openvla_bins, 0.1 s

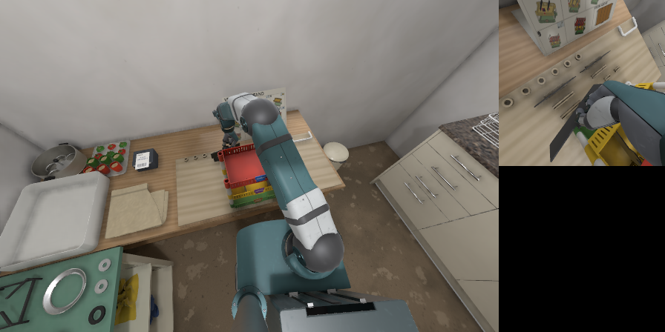R -134 -97 934, -52 69 51, 75 8 66, 0, tips 20 55 115, 20 42 64, 5 42 112. Base. Head -4 58. Camera 935, 0 -54 -84

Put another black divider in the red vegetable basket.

128 120 111 127 122 119 0 128 128 128 128 128 128 128 128 128 128 128 128 128 128
